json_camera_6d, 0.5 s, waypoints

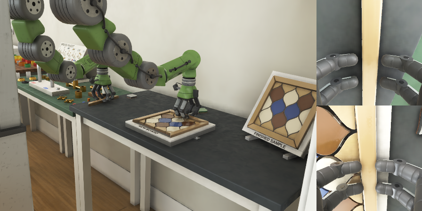R 127 52 1351, -3 96 29, 74 -17 65, 17, tips 18 -17 129, 18 16 129, -18 16 130, -18 -16 130. L -298 -24 1639, -3 96 28, -81 -19 55, 30, tips 18 23 130, 18 -23 131, -18 -24 131, -18 24 131. Base. Camera 463, 3 -96 -29
{"right": {"position": [0.127, 0.052, 1.351], "rotation": [-0.672, -0.229, 0.704, 0.740, -0.174, 0.649], "gripper": 0.017, "thumb": [0.018, -0.017, 0.129], "index": [0.018, 0.016, 0.129], "middle": [-0.018, 0.016, 0.130], "ring": [-0.018, -0.016, 0.130]}, "left": {"position": [-0.298, -0.024, 1.639], "rotation": [-0.584, 0.216, -0.783, -0.811, -0.188, 0.554], "gripper": 0.030, "thumb": [0.018, 0.023, 0.130], "index": [0.018, -0.023, 0.131], "middle": [-0.018, -0.024, 0.131], "ring": [-0.018, 0.024, 0.131]}, "base": [0.000, 0.000, 0.000]}

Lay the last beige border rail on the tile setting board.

{"right": {"position": [0.128, 0.053, 1.351], "rotation": [-0.671, -0.230, 0.704, 0.741, -0.175, 0.649], "gripper": 0.002, "thumb": [0.018, -0.016, 0.128], "index": [0.018, 0.014, 0.128], "middle": [-0.018, 0.013, 0.129], "ring": [-0.018, -0.013, 0.129]}, "left": {"position": [-0.298, -0.024, 1.639], "rotation": [-0.584, 0.216, -0.783, -0.811, -0.188, 0.554], "gripper": 0.020, "thumb": [0.018, 0.017, 0.130], "index": [0.018, -0.018, 0.131], "middle": [-0.018, -0.019, 0.131], "ring": [-0.018, 0.019, 0.131]}, "base": [0.000, 0.000, 0.000]}
